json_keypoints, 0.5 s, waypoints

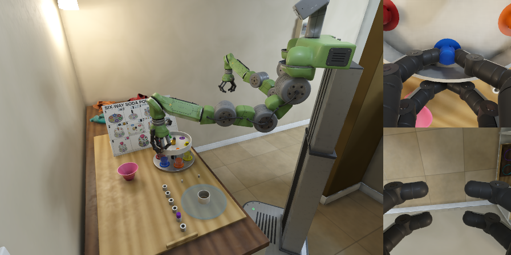R 492 -481 194, 0 0 -100, 75 66 0, 34, tips 19 -25 130, 18 25 130, -18 24 130, -18 -25 130. L 625 359 132, 2 0 -100, -97 25 -2, 10, tips 18 12 144, 18 -13 145, -18 -4 145, -18 5 145. Base. Camera 139 1122 719, 34 -82 -46, -93 -38 -1
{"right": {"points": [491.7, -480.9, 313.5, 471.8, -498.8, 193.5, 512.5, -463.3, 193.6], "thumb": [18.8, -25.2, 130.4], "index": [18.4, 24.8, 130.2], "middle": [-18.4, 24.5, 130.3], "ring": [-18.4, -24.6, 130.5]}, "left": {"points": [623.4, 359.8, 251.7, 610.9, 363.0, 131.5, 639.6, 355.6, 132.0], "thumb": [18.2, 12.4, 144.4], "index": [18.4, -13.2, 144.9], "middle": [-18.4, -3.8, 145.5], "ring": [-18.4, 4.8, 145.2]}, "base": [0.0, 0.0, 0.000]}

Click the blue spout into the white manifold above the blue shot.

{"right": {"points": [495.4, -478.8, 313.3, 475.2, -496.9, 193.3, 516.0, -461.3, 193.3], "thumb": [18.8, -25.8, 130.4], "index": [18.4, 25.6, 130.6], "middle": [-18.4, 24.7, 130.4], "ring": [-18.4, -24.9, 130.6]}, "left": {"points": [625.1, 358.5, 255.9, 615.6, 361.7, 135.9, 635.0, 356.7, 135.9], "thumb": [18.5, -23.7, 120.4], "index": [18.4, 38.1, 103.2], "middle": [-18.4, 43.1, 99.6], "ring": [-18.4, -41.0, 101.3]}, "base": [0.3, 0.0, 0.000]}
